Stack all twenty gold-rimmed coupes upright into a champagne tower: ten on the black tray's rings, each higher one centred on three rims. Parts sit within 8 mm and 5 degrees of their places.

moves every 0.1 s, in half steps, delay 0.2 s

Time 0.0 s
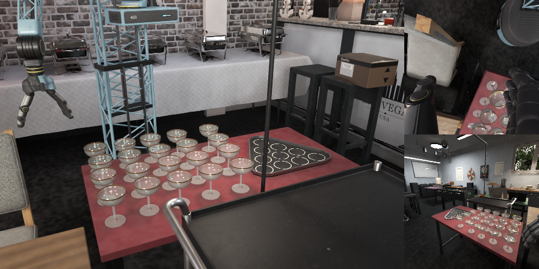C523 R337612566500600500577500564152t500408676i530590678m500590678r470590678e331449635

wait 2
R500498500
Re500500502
Re500502504
Re500504506
Re500504506
Re500504508
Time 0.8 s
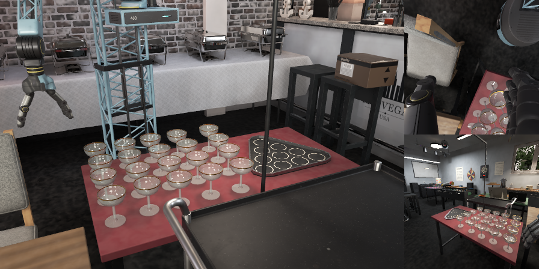C523 R337612566500600500577500564152t500408676i530590678m500590678r470590678e331449635

Re500506508
Re500508510
Re500508510
Re500508512
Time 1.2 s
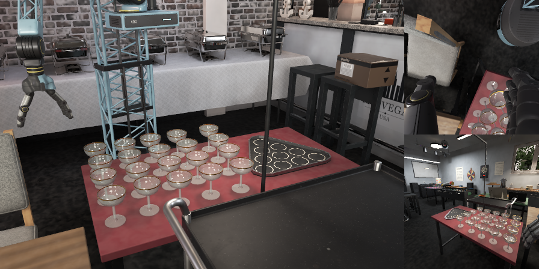C523 R336612566500600500577500564152t500408676i530590678m500590678r470590678e331450636

Re500508512
Re500510514
Re502510514
R500498502e502512516
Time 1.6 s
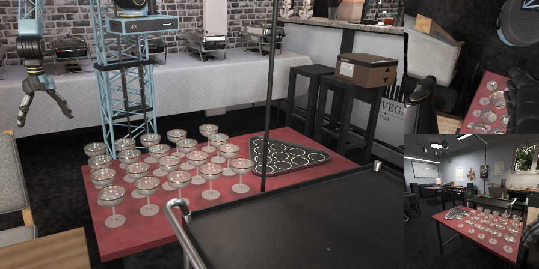C523 R337612566500600500577500564152t500408676i530590678m500590678r470590678e331452639

Re502514516
Re502514518
Re502516516
Re502516516
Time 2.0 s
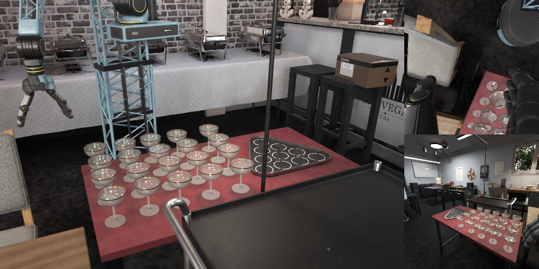C523 R336611566500600500577500564152t500408676i530590678m500590678r470590678e332454642

Re502516516
Re502518516
Re502518518
Re504520518
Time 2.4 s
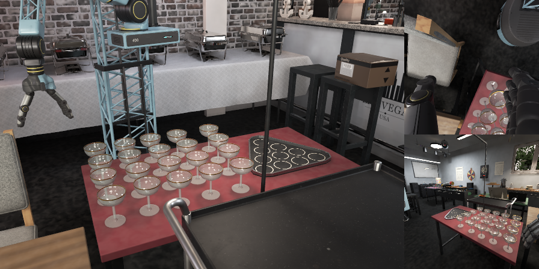C523 R337611566500600500577500564152t500408676i530590678m500590678r470590678e332457645

Re504520518
Re504520518
Re504520518
Re504520518
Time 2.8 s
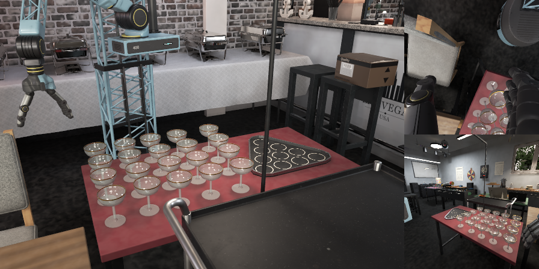C523 R337611566500600500577500564152t500408676i530590678m500590678r470590678e333461649

Re504522516
R500500500e506520516
Re506522516
Re506522516
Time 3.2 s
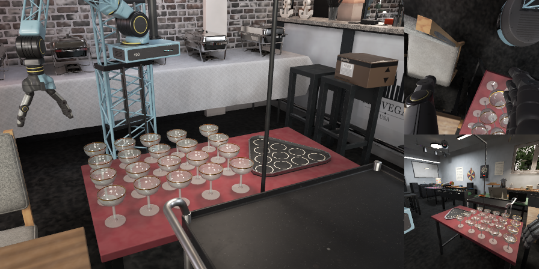C523 R336611566500600500577500564152t500408676i530590678m500590678r470590678e334465652

Re506522516
Re506522516
Re506524516
R500500500e506524516
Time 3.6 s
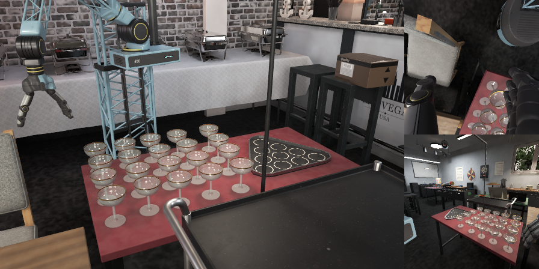C523 R336611566500600500577500564152t500408676i530590678m500590678r470590678e335469656

Re504522514
Re504516510
Re504514508
R502502500e504514506
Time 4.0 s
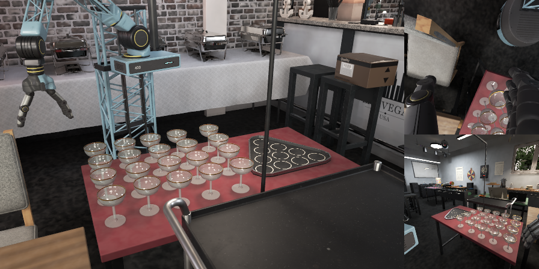C523 R336611566500600500577500564152t500408676i530590678m500590678r470590678e336473659

Re502512506
Re502508504
hold
Re502506502
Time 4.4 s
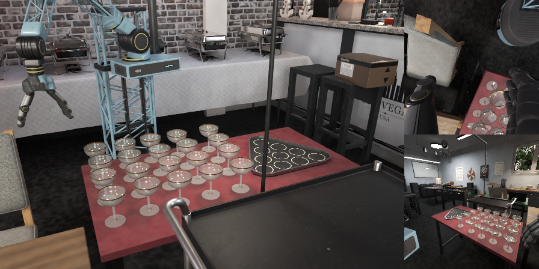C523 R337612566500600500577500564152t500408676i530590678m500590678r470590678e337476661

hold
hold
hold
hold
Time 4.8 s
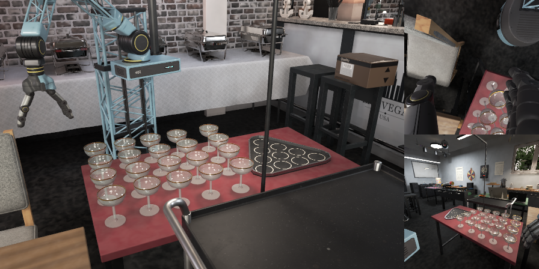C523 R337612566500600500577500564152t500408676i530590678m500590678r470590678e337477661

hold
B508500501
B522500503
B538500505
B549500506
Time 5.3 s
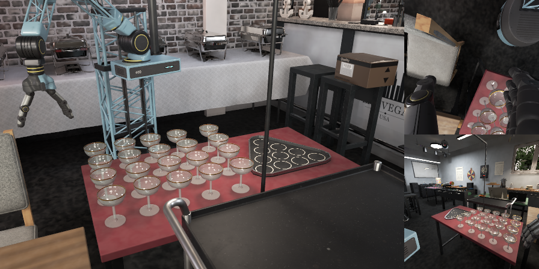C523 R338611565500600500577500564152t500408676i530590678m500590678r470590678e338477661

B556500507
B557500508
B551500508
B539500506
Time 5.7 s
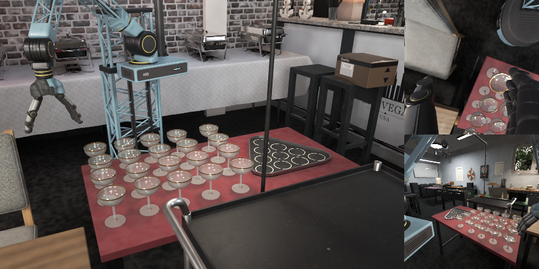C523 R354612548500600500576500565152t500408676i530590678m500590678r470590678e351477646

B523500503
hold
hold
hold
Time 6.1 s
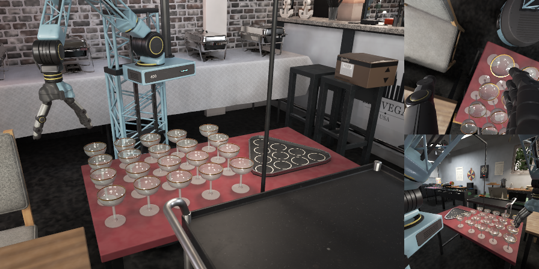C523 R366612537500600500575500566152t500408676i530590678m500590678r470590678e363477633

hold
hold
hold
R512500501t500501500i500499500m500499500r500499500
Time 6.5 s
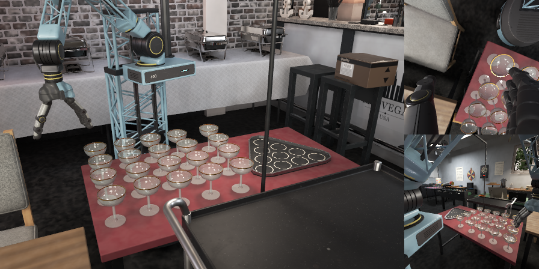C523 R366612537500600500575500566152t500408676i530590678m500590678r470590678e363477633

R528502504t500505500i500495500m500495500r500495500
R554506505t500508500i500492500m500492500r500492500
R576508508t500510500i500490500m500490500r500490500
R598510509t500510499i500490499m500490499r500490499
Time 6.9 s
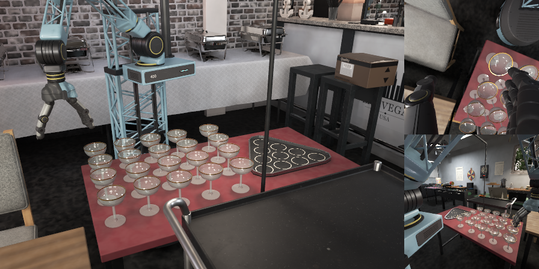C523 R369612537500600500575500566152t500411676i530586679m500586679r470586679e364476633

R610510510t500509499i500490499m500490499r500490499
R616512512t500507500i500490500m500490500r500490500
R616512512t500506500i500490500m500490500r500490500
R616512512t500506500i500494500m500494500r500494500
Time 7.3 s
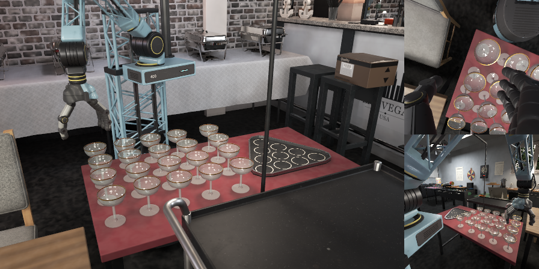C523 R388614539500600500575500566127t500423676i530573678m500573678r470573678e372473630

R614510510t500507500i500495500m500495500r500495500
R616512512t500508499i500495500m500495500r500495500
R614512512t500498500i500498500m500498500r500498500
R614512512t500501500i500496500m500496500r500496500e551502477
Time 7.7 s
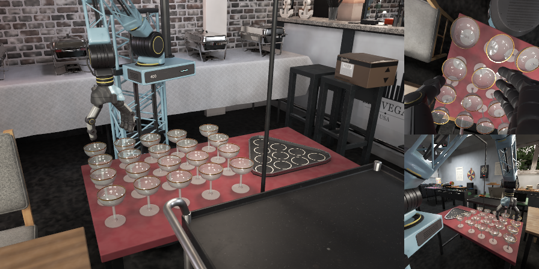C523 R412617542500600500575500566112t500430676i530565678m500565678r470565678e384471626

R614512510i500499500m500499500r500499500e551504477
R616512510t500505500i500499500m500499500r500499500e555506477
R616512512t500503500i500499500m500499500r500499500e559506477
R616510512t500506500i500497500m500497500r500497500e561508477
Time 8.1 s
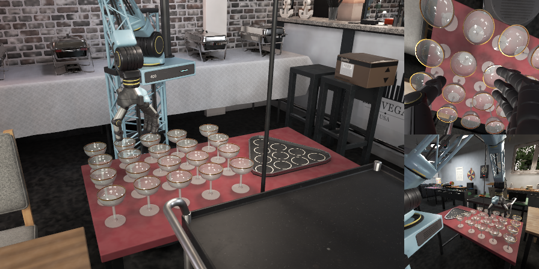C523 R435619544500600500575500566108t500431676i530562678m500562678r470562678e395471621

R614510512t500503500i500500501m500500501r500500501e561508477
R614512510i500501500m500501500r500501500
R614512510
R614512512
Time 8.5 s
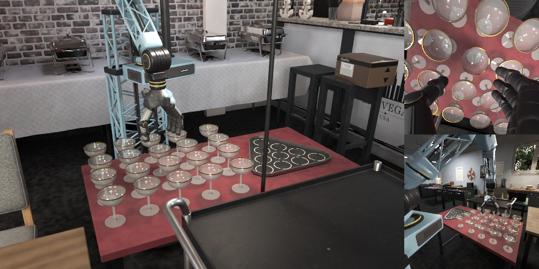C523 R458621547500600500575500566102t500435676i530561678m500561678r470561678e408473616

R616512512
R616512512
R616512512
R614512510
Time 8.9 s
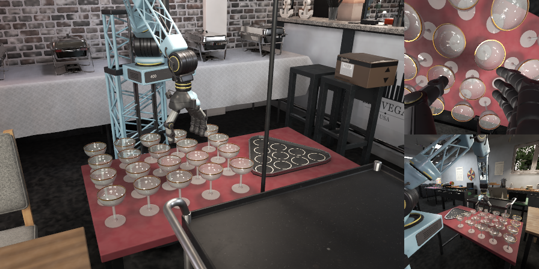C523 R482624549500600500575500566103t500435676i530562678m500562678r470562678e422476612

R612510510
R606512510
R598512509
R582514510
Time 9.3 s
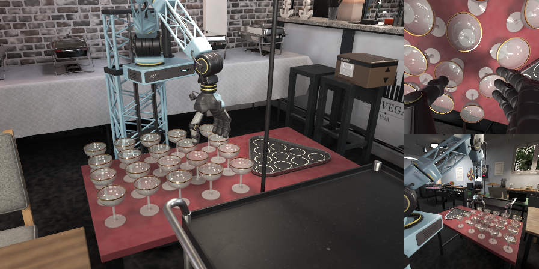C523 R504626551500600501575500566103t500435676i530562678m500562678r470562678e436481608

R566514508
R544514504e525520491
R526514503e514516493
R512512501e508510496
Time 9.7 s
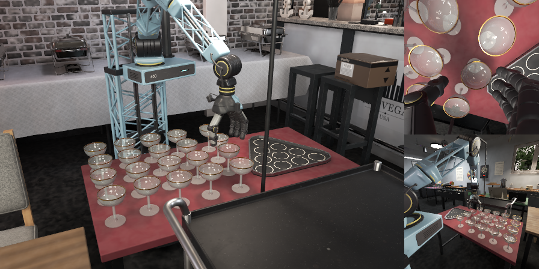C523 R520629553500600501575500566103t500435676i530562678m500562678r470562678e448486607

R506510500e504506498
Re502504498
R500502500
hold
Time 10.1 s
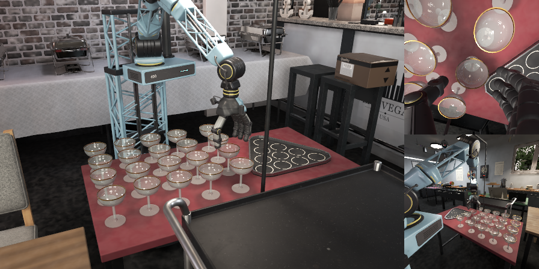C523 R523632553500600500575500566103t500435676i530562678m500562678r470562678e450489606

hold
R500500500500502500500
Rt500502500i500494500r500494500
hold
Ri500494500r500494500
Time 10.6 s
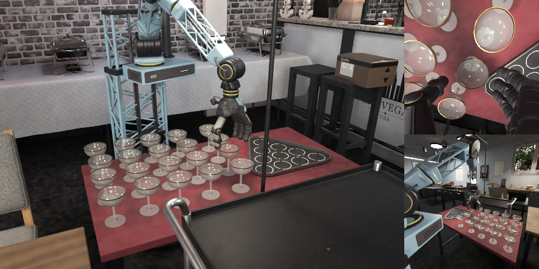C523 R523632553500600500575500566103t500435676i530562678m500562678r470562678e450489605

hold
Ri500498500r500498500
hold
hold
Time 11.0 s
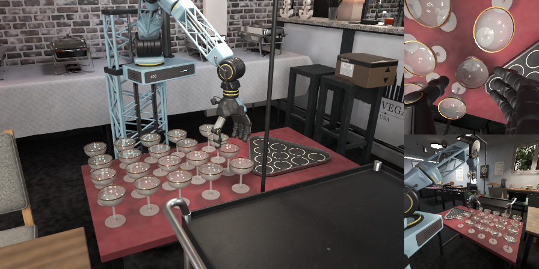C523 R523632553500600500575500566101t500437676i530555678m500562678r470555678e451489606

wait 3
R496512506
R493526510
R494538508
R498540504
R500532502
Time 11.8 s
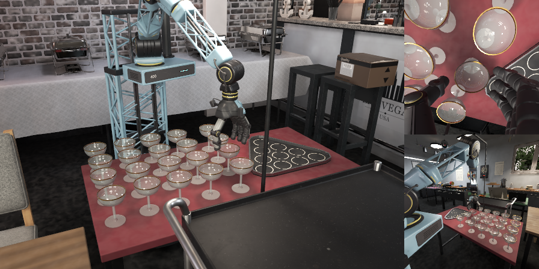C523 R522635554500600500575500566101t500437676i530555678m500562678r470555678e451489605

R500522500
R500510500
hold
R500500500
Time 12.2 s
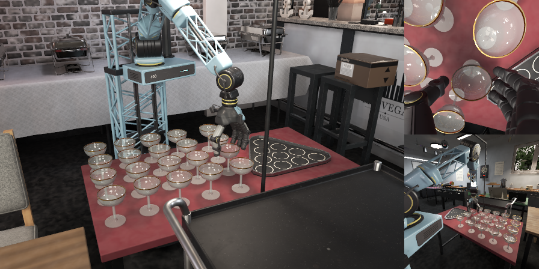C523 R522641554500600500575500566101t500437676i530555678m500562678r470555678e452493603

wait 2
Rt500509500i500494500m500494500r500494500
hold
Rt500509500i500494500m500494500r500494500
Rt500509500i500495500m500494500r500495500
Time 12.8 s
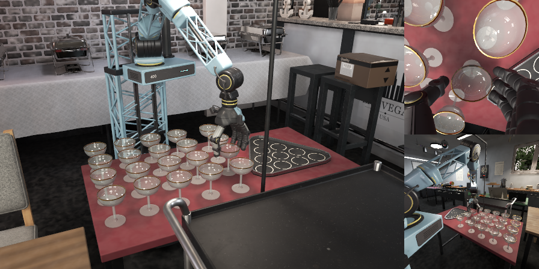C523 R522641554500600500575500566099t500438676i530554678m500561678r470554678e453493603

Rt500509500i500495500m500494500r500495500
Rt500509500i500496500m500494500r500496500
Rt500509499i500496500m500494500r500496500
Rt500509499i500496500r500496500
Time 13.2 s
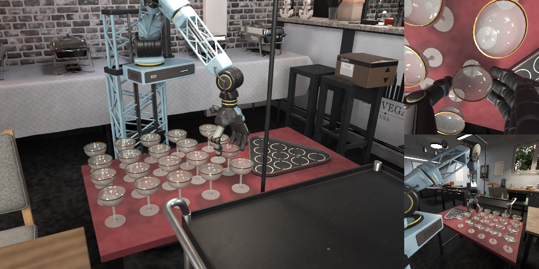C523 R522641554500600500575500566082t500449676i530547678m500554678r470547678e452493603

Rt500509499i500496500
Rt500509499
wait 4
R502500500
hold
hold
hold
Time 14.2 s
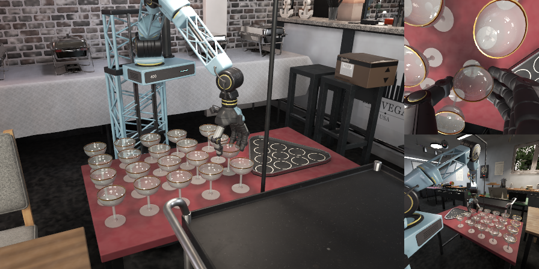C523 R522641554500600500575500566079t500451676i530544678m500554678r470546678e453493603

R500486500
R502472502
R514456505498500500500
R532452510
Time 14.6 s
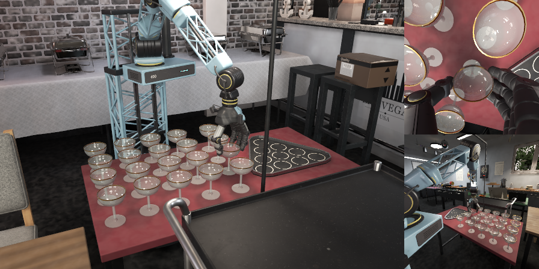C523 R522640554500600500575500566079t500451676i530544678m500554678r470546678e453493603

R565460518
R589476525
R607490530e562524505
R612496532
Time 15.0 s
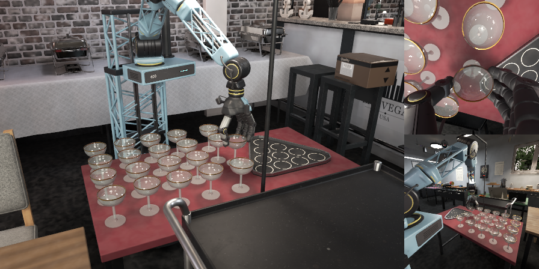C523 R531632557500600499575500566079t500451676i530544678m500554678r470546678e455489607

R614496532
R616496534
R616496532
R616498532
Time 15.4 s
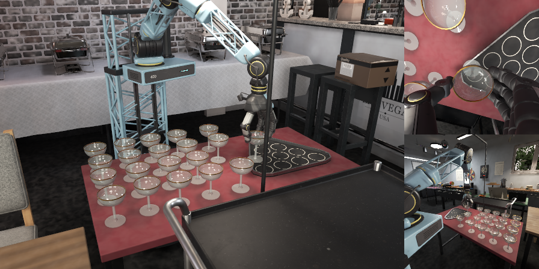C523 R553631563500600500576500566079t500451676i530544678m500554678r470546678e468494608

R616498532
R616498534
R614496532
R614498532
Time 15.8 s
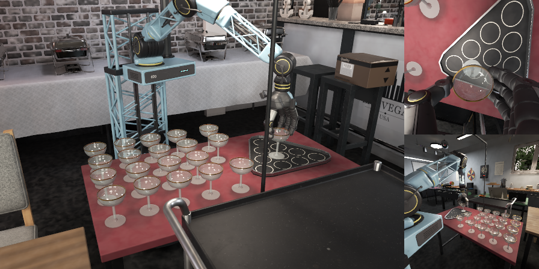C523 R577630570499600500575501566079t500451676i530544678m500554678r470546678e484502612

R614498532
R614498532
R610498532
R603502530
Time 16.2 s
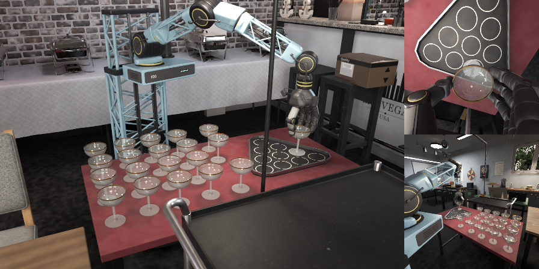C523 R600630577499600500575501566079t500451676i530544678m500554678r470546678e501514618

R587506525
R567510518
R543514512
R524518507
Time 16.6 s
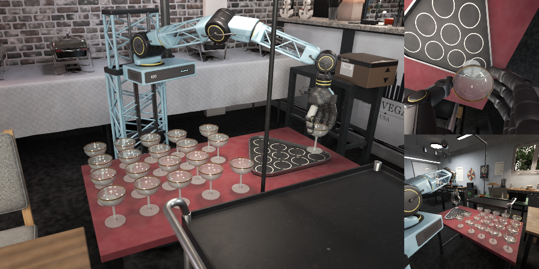C523 R620631582499600500575501566079t500451676i530544678m500554678r470546678e517530627

R510516503
R504512500
hold
hold
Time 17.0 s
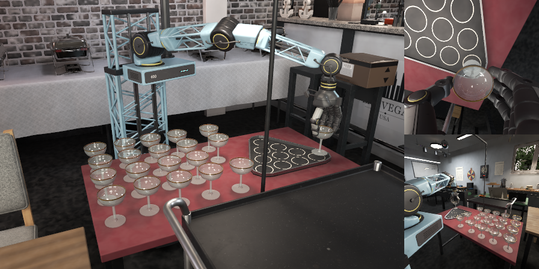C523 R625634584499600500575501566079t500451676i530544678m500554678r470546678e522539631

hold
hold
hold
R496502502502500498500
R494506504502502496500
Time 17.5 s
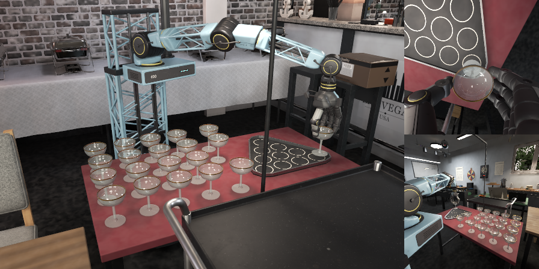C523 R625635584500600499575501566079t500451676i530544678m500554678r470546678e522540631

R490512503502502496500
R490516505502500496500
R490518503
R494518502
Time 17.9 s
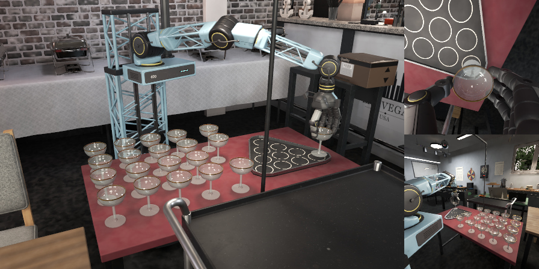C523 R624636584502600501576498565079t500451676i530544678m500554678r470546678e520537629

R498514502
R500510502
hold
R498502500
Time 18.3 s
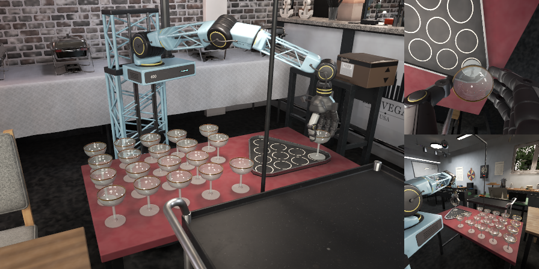C523 R623640585502600501576497565079t500451676i530544678m500554678r470546678e519537628

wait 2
Rt500491500i500506500m500506500r500506500
Rt500492500
Rt500492500i500506500m500506500r500506500
Rt500492500i500506500m500506500r500506500
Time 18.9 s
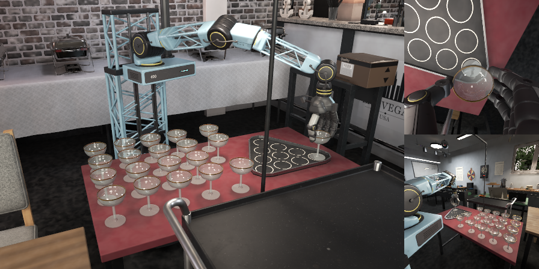C523 R623640585503600501576497565081t500451676i530545678m500555678r470547678e519537628

Rt500493500i500505500m500504500r500504500
Rt500494500i500504500m500502500
Rt500496500
hold
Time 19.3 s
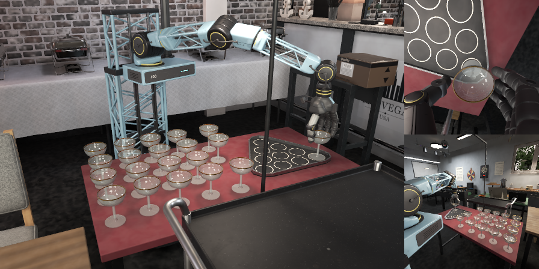C523 R622641585502600501576497565098t500441676i530552678m500562678r470554678e519537628

hold
R500488500e496498494
R498474500
R490454499
R478444501
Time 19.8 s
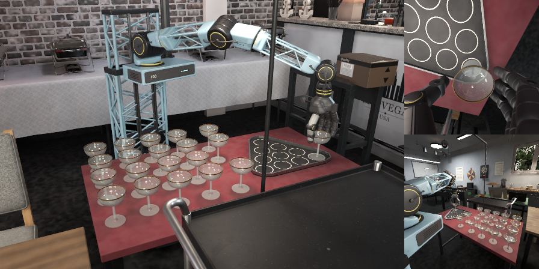C523 R623640585502600501576497565101t500438676i530554678m500563678r470554678e519537627

R450448497
R424462498
R400478495502500502500
R392486498
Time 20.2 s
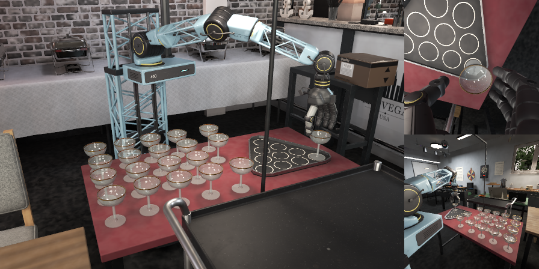C523 R618631585503600501576497565101t500438676i530554678m500563678r470555678e514526625

R386494496
R384496498
R384498496500500502500
R386500496
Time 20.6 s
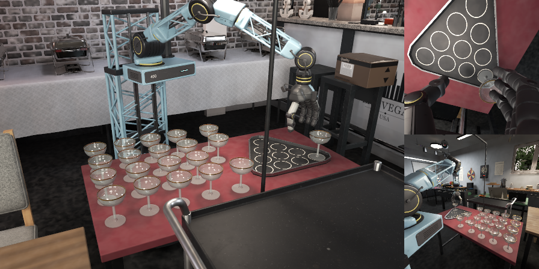C523 R597627584502600501576498565101t500438676i530554678m500563678r470555678e498507619

R386500496e425446486
R386500498502498502500
R386498498
R386500498
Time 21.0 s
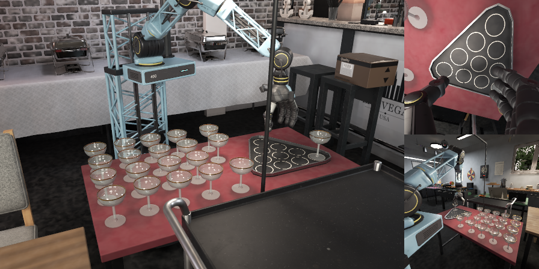C523 R574627583502600500576498565102t500437676i530554678m500563678r470555678e483493617

R386500496
R386500496
R386498496500500502500
R388500498
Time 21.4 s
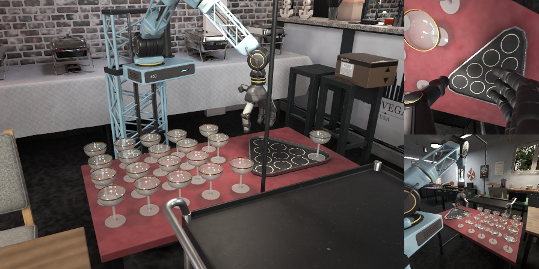C523 R551627583502600500575498566102t500437676i530554678m500563678r470555678e468483616

R394500496
R402502497
R418504498
R436508499500500504500
